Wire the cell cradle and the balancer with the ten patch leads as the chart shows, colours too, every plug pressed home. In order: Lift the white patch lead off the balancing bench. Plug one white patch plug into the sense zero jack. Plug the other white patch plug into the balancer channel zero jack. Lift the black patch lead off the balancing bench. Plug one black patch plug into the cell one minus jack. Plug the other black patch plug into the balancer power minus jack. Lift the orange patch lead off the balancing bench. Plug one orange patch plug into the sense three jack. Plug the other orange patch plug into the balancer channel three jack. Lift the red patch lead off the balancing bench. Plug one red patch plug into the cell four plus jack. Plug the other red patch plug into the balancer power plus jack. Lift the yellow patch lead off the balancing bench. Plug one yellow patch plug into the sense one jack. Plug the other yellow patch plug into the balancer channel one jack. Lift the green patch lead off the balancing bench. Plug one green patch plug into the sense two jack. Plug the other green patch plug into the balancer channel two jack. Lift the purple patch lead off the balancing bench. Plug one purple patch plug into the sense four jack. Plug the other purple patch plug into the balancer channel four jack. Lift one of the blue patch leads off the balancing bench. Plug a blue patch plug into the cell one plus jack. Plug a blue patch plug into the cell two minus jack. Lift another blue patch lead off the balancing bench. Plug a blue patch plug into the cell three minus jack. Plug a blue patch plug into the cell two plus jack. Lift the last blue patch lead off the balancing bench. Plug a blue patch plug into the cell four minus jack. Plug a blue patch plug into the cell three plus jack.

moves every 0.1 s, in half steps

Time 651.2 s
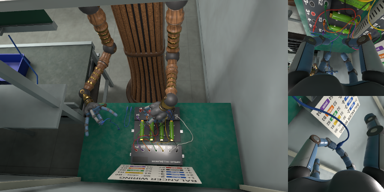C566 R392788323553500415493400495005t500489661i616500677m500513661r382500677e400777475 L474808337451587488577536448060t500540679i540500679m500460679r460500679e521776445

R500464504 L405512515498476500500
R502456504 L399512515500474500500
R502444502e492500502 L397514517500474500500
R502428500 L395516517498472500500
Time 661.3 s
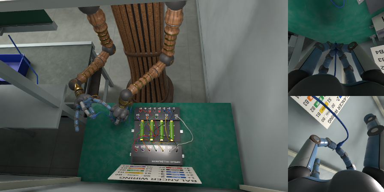C566 R392751323553500415493400496005t500489661i615500677m500513661r384500677e399777473 L409819335457582461590540485007t500514678i514500678m500488679r488501678e511775438

Lm499517489
Lt500490495i486501492m499515491r514498492
Lt500492496i489501494m499512493r512498493
Lt500491495i487501493m499513492r513498492
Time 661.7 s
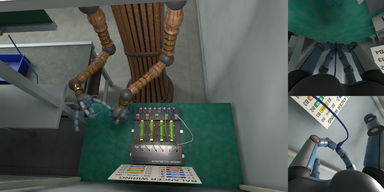C566 R392751323553500415493400496005t500489661i615500677m500513661r384500677e399777473 L409819335457582461590540485007t500514679i515500678m500487679r488501679e511775438

L502488502t500489493i484501490m499517490r516498490
L502478502r517498490
L502482502i483501490
Lt500489494
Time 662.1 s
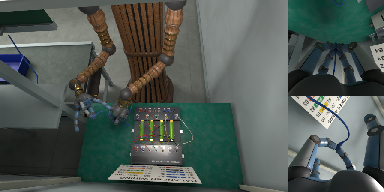C566 R392751323553500415493400496005t500489661i615500677m500513661r384500677e399777473 L409816335457582461590540485007t500514678i514500678m500487679r488500678e511775438

hold
L502498502
hold
hold
Rt500510493m498482485
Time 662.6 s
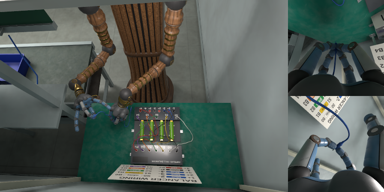C566 R392751323553500415493400496005t500489661i615500677m500513661r384500677e399777473 L409816335457582461590540485007t500514678i514500678m500487679r488500678e511775438

R510498504 L510498506500498500500
R526500507 L527498513502494500500
R544500508502496502500 L549496522506488498500
R562502505502492504500 L567494529508482496500
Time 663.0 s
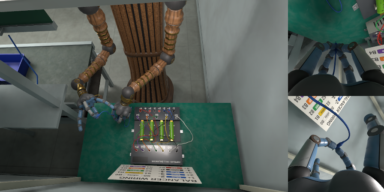C566 R398751323555501417494400494004t500488662i615500677m499512661r384500677e399777475 L417816339461583461592539493007t500514678i514500678m500487679r488500678e513775442

R572508497500490504500 L580496534510480494500t500487493i481501489m499520488r519498489
R572516489500488504500 L586496536510480494500t500485491i479501487m499522486r521498487
R569524481502486506500t500511491m500483486 L586496536510478494500t500484490i477501485m499524484r524498485
R569532471502484508500 L586498536510478494500
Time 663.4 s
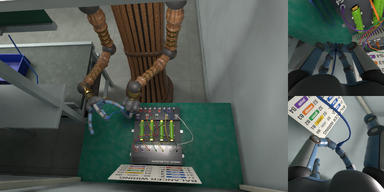C566 R414756320563504422498400493004t500488662i615500677m499512661r384500677e399777473 L436815346471588461593535510006t500513678i514500678m501488679r488500678e517777453

R568540467502482508500 L588498536512478493500
R570548465504482508500 L588496538512478493500r523498485
R570556467504482508500 L588496538510478492500
R575562474502482510500 L586496538510478492500
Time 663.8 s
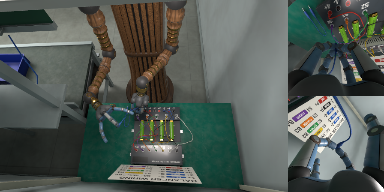C566 R431769312573509432505400492004t500488662i615500677m499512661r384500677e400777462 L456815354481592464591530528006t500513678i514500678m501488679r488500678e521777464

R577564480502482510500 L586498538512478493500
R580562490504484508500 L588498536512478493500
R578566498504486508500 L584506534512478493500
R570574503502488506500 L574524532510482494500
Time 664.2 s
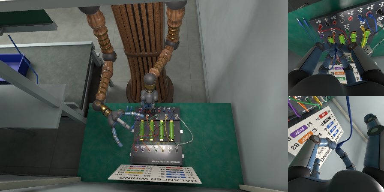C566 R448784309580515442512401491004t500488662i615500677m499512661r384500677e401777455 L475816362490595470586523545006t500513678i514500678m501488679r488500678e523776474

R558582505502490506500 L557542525508486494500
R534586504502494504500 L537558516504490496500t500486491i479502487m499522486r520498487
R516586501502496502500 L516566509t500489494i484502491m499517490r516498491
R506580502 L504570504500498498500t500487492i481502488m499519488r518498488
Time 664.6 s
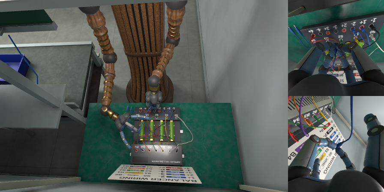C566 R455804310583516446514401491004t500488662i615500677m499512661r384500677e402776451 L482829365494596472584520550006t500514678i514500678m501488679r488500678e525775480

R500568502500500502500 L502566502t500485491i479502487m499522486r521498487
R498554502 L500554502500500500500t500484490i476501485m499524485r523498485
R500536502m501483487 L500536504m499524484
R500516502 L500516504
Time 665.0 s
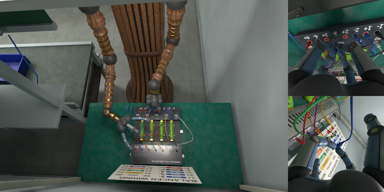C566 R455814310583517446514401491004t500488662i615500677m499512661r384500677e403776448 L482840365495596472584519551006t500513678i514500678m501488679r488500678e525775481

Lt500486491i479502487m499521486r520498487
Lt500489493i484502490m499517490r516498490
hold
hold
hold
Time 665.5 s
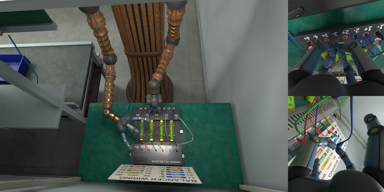C566 R455815310583517446514401491004t500488662i615500677m499512661r384500677e403776448 L482840365495596472584520551007t500514678i514500678m501488679r488500678e525775481

L500498500
hold
hold
L500510500
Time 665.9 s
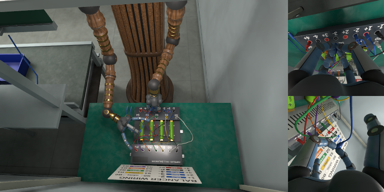C566 R455815310583517446514402490004t500488662i615500677m499512661r384500677e403776448 L482841365495596472584520551007t500514678i514500678m501488679r488500678e525775481

L500520500502500500500
L500520500
L502514500
L502512502
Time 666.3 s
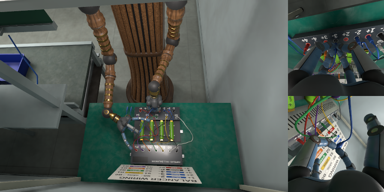C566 R455815310583517446514402490004t500488662i615500677m499512661r384500677e403776448 L482845364495596473584519551007t500514678i514500678m501488679r488500678e525775480

L500510502
L500508502
L500508502
Lt500487492i481502489m499519488r518498489
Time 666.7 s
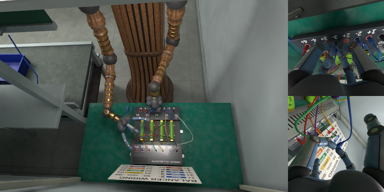C566 R455815310583517446514401490004t500488662i615500677m499512661r384500677e403776448 L482846364495596473584519551006t500514678i514500678m501488679r488500678e525775480

Rt500512490 Lt500485491i479502487m499522486r521498487
Lt500484490i477501485m499524484r523498485
hold
L500504502t500481488i473502482m499527481r526498482
L500510502t500479486i470502479m499530478r529498479
L500516502m499531478r530499479
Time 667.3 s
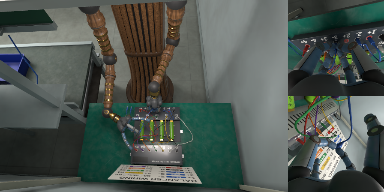C566 R455815310583517446514401490004t500489662i615500677m499512661r384500677e403776448 L482847364495596473584519551006t500513678i514500678m501488678r488500678e525775480

L500516502
L500518502i470502479
hold
Rm501484488 Li469500479m500532477r531500478
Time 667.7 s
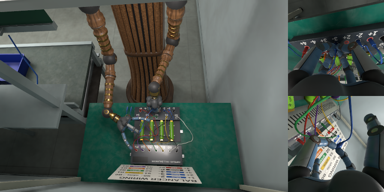C566 R455815310583517446514401491004t500489662i615500677m499512661r384500677e403776448 L481849364495596473584519551005t500513677i514500678m500488678r488500678e525775480

L500510500
hold
Lt500484490i476501484m499525483r524500484
Lt500495497i491500495m500509495r509500495
Lt500501500i501500500m500499500r499500500
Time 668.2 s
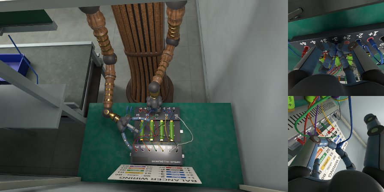C566 R455815310583517446514401491004t500489662i615500677m500512661r384500677e403776448 L481849364495596473584519551007t500514678i515500678m501487678r488500678e525775480

Lt500501500i501500500m500499500r499500500
Lt500502500i502500500m500499500r499500500
Lt500502500i502500500m500498500r498500500
R500498504 Lt500505500i505501500m500493500r492500500
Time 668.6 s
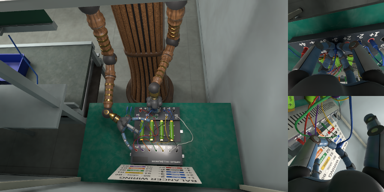C566 R455815310583517446514402490004t500489662i615500677m500512661r384500677e403776448 L481850364495596473584519551012t500517678i517499678m501485679r486500678e525775479

Lt500512500i511501500m500488500r488500500
Lr489500500
Lt500506501i506500501r493500501
L502498502
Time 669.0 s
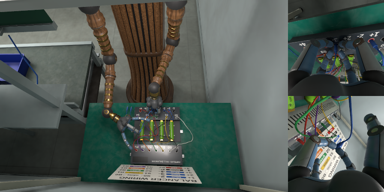C566 R455815310583517446514402490004t500489662i615500677m500512661r384500677e403776449 L481850364495596473584519551033t500527678i527500679m501474679r474500678e525775480

L502494502t500499501
L500490502t500501500i502500500m499497500r497500500
L500488502
L500486502
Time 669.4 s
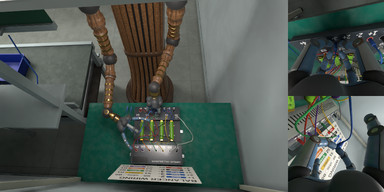C566 R455815310583517446514401490004t500489662i615500677m500512661r384500677e403776449 L482848364495596473584519551037t500528679i529500679m500472679r472500679e525775480

L500474502t500501500
L500462504t500503500i503500500m500497500r497500500
L503450512t500503500m500497500r497500500
R502498502 L505442524t500503500
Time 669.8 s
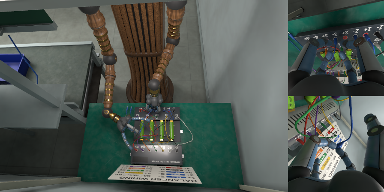C566 R455815310583517446514401490004t500489662i615500677m500512661r384500677e403776449 L482839366495596473584519551042t500531679i531500679m500469679r469500679e525775481

R508502504508496500500 L508436546t500504500i504500500m500496500r495500500
R516506505516492499500 L513432561498502498500t500497500i497500500m500502500r502500500
R524508507522488497500 L516436545494512496500t500497499i496500499m500504499r504500499
R531510511528484497500 L515444515488522497500t500490496i485500494m500515494r515500494
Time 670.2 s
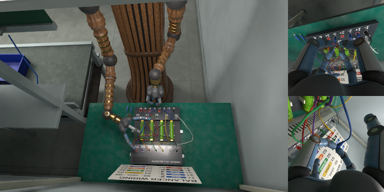C566 R460816311587522455513403478004t500489662i615500677m500512661r384500677e403775445 L485824376494595469587520545039t500529678i529500678m500471678r471500678e528772492

R531510511530484497500 L511458485484528495500t500497500i497500500m500503500r503500500
R531506511530484497500 L509468470482530493500t500497499i495500498m500504498r505500498
R529502515532482496500 L508468462480530495500t500491496i487500494m500513494r513500494
R527496517532482496500t500511491m500483486 L508468464480532495500t500501501i502500501m500498501r498500501
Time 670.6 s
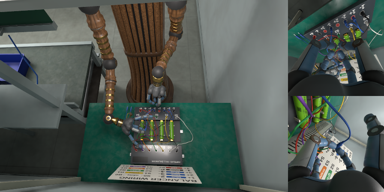C566 R466818314592528472514411457004t500489662i615500677m500512661r384500677e404773436 L487816368489590458596521520019t500521675i517500674m500482673r482500673e531771493

R525494521532482498500 L508470466480532493500t500496499i494500498m500506498r506500498
R525492521532480496500 L506468464480530495500t500506504i510500506m500490506r490500506
R523486519532480496500 L508468464480530495500i507500504
R521484519532482496500 L508470464480530495500
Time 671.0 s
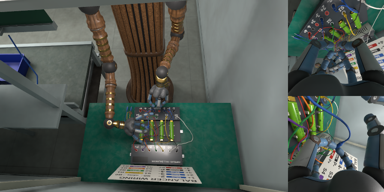C566 R471816319595530492519423439004t500489662i615500677m499512661r381501675e405770427 L488809359482584449598517493032t500526679i525500679m500475678r475500678e534771492

R519480521532482496500 L508470464480530495500i503500501r497500501
R519476521532480494500 L510468463480530495500m500499500
R515474519532480494500 L508468464480530495500
R513472519530482495500 L508470462480530495500
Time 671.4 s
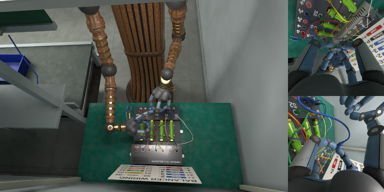C566 R475811323596526511525438425004t500489662i615500677m499512661r380502674e406767418 L489802350472577442594510468034t500527679i527500679m500473679r473500679e537772489

R511474515526486497500 L510470461480530495500
R506478510518488497500 L506468464482530495500
R502488506510492498500 L494468464482530495500
L478468463484526495500
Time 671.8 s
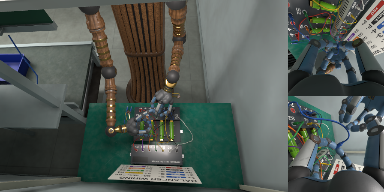C566 R476807325595523520530447420004t500489662i615500677m499512661r383500676e407764412 L489795341461570440584500446034t500527679i527500679m500473679r473500679e537774483

L463474474490514496500
L453484486
L468492498
hold
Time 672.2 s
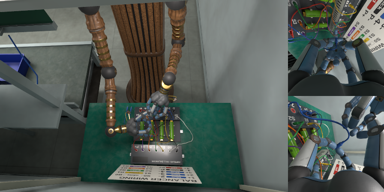C566 R476807325595523521530447421004t500489662i615500677m499512661r383500676e407763412 L482792337460568439582498443034t500527679i527500679m500473679r473500679e535775477

L500498502
hold
R500498502 L498500500
L492512490
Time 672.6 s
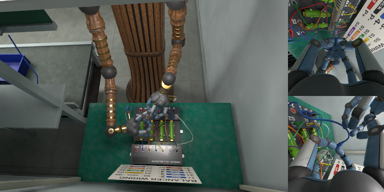C566 R476807325595523521530447421004t500489662i615500677m499512661r383500676e407763412 L481793337459568439582498443034t500527679i527500679m500473679r473500679e535775477

L485522479502500502500
L483528473
L483528473502502502500
L487524479m500501500
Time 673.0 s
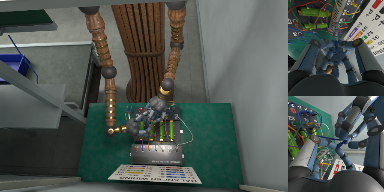C566 R476807325595523520530447420004t500489662i615500677m499512661r383500676e407763411 L478799331458569441581500442035t500527679i527500679m500472679r473500679e532776471

L489516485
L490514490
L492514492
L494508494m501501500
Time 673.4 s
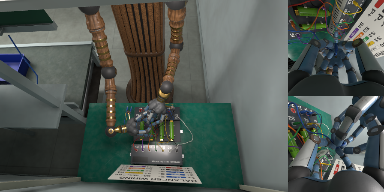C566 R476807325595522521530447421004t500489662i615500677m499512661r383500676e407763412 L476802328458569441581500442033t500527679i527500679m499474678r473500679e531776469

hold
hold
Lt500497500i497500500m501502501r503500500
Lt500495500i495500500m501504501r505500500
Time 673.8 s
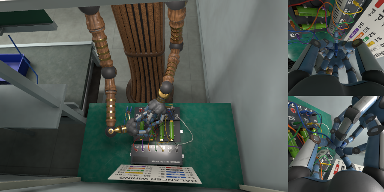C566 R476807325595522521530447421004t500489662i615500677m498512661r383500676e407763411 L476802328458569441581500442030t500525679i526500679m500476678r474500679e531776468

Lt500495500i495500500m500504501r505500500
Lt500495500i494500500m500505500r505500500
L500500500t500495500i494500500m500505500r505500500
Lt500495500i494500500m500505500r506500500
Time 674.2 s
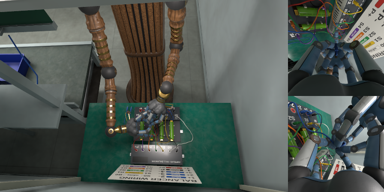C566 R476807325595522521530447421004t500489662i615500677m498512661r383500676e407763411 L476803328458569441581500442019t500519679i520500680m499480679r480500679e531776468

Lt500495500i500500499m501505500r506500500
Lt500495500m501500500r506500500
Lt500498500i497500499m501502499r502500499
Lt500495497i489500496m501510495r509500495
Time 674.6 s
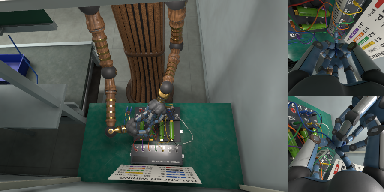C566 R476807325595522521530447421004t500489662i615500677m498512661r383500676e407763411 L476802328458569441581500442015t500515680i519500679m499481680r483500680e531776468

Lt500490494i482500493m500517492r515500491
Lt500487492i478500488m501521489r520500488
hold
Li480500488m501517490
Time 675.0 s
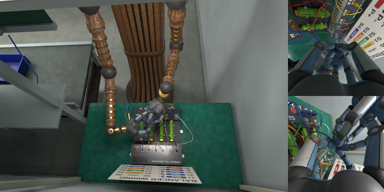C566 R476807325595523520530447421004t500489661i615500677m499512661r383500676e407763411 L476803328458569441581500442009t500514679i517500680m499486678r486500678e531776468

L498500500500500500500r517500490
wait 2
Rt500509493i503500499m501485488r498500500 Lt500484490i475500484m501522486r522500485
Rt500502497i514500492m501494494r488500494 Lt500483490i473500484m501523486r524500485
Rt500494501i521500487m501504500r479500488 Li473500483m501523486
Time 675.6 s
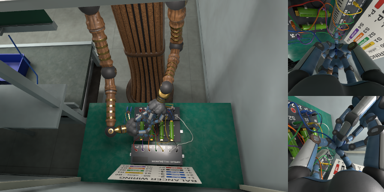C566 R476807325595523520530447421004t500489661i619500675m499512661r379500675e407763411 L476803328458569441581500442007t500513678i516499679m500487677r487501678e531776468

Rt500491501i524500484m501508501r479500486
Rt500490502i518500487m501509502r484500489 Lm500522486
Rt500490504i514501490m501508503r489500491
Rt500492504i510502492m501505502r494500495 L496498500t500484490
